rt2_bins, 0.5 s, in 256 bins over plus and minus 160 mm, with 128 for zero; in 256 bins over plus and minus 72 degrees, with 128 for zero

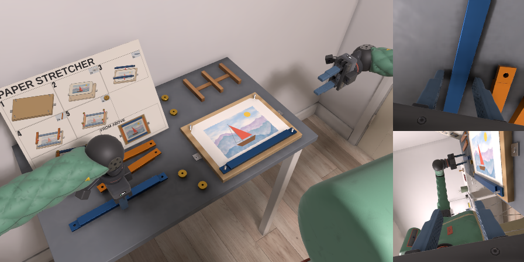R 591 -476 940, -11 99 -9, 1 -9 -100, 50. L 570 217 817, 1 0 -100, 99 12 1, 44. Base. Camera 70 242 1640, 57 -30 -76, -46 -89 1

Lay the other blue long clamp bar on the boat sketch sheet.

0 128 128 128 128 128 128 139 128 128 127 128 128 128 245 128 128 128
